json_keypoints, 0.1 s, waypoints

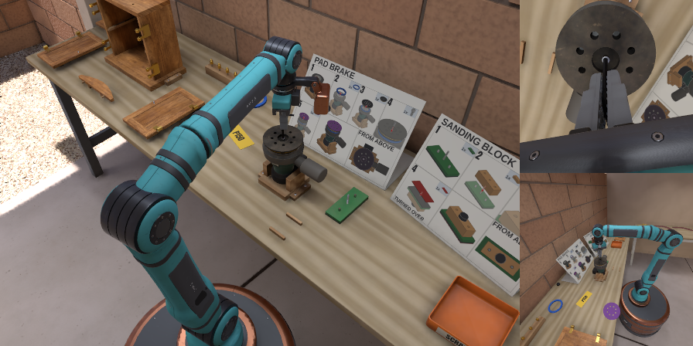R 505 30 247, 0 -1 -100, 89 46 0, 5. Base. Camera -327 -559 1084, 54 45 -71, 60 -80 -5
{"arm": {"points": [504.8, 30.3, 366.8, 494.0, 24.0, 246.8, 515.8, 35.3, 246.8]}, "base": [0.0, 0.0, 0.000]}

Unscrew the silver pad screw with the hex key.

{"arm": {"points": [507.4, 32.4, 366.7, 505.4, 22.2, 246.8, 509.9, 41.9, 246.7]}, "base": [0.1, 0.1, 0.000]}
